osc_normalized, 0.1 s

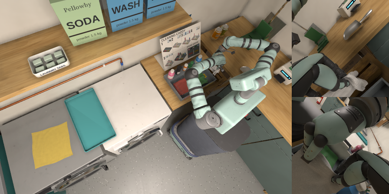R 403 -267 144, 1 3 -100, 9 100 3, 0, tips 13 30 105, 17 42 106, 3 39 106. L 324 -270 144, 0 -1 -100, 9 100 -1, 0, tips 12 -28 105, 18 -40 105, 3 -41 106. Base. Camera 134 704 1234, 28 -27 -92, -60 -80 4

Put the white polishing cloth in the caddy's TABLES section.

[0.002, 0.035, -0.013, 0.000, 0.000, 0.000, 1.00, 0.000, 0.000, 0.000, 0.000, 0.000, 0.000, 0.000, 0.000, 0.000, 0.002, 0.033, -0.013, 0.017, -0.003, 0.001, 1.00, 0.000, 0.000, 0.000, 0.000, 0.000, 0.000, 0.000, 0.000, 0.000, 0.000, 0.000, 0.000]
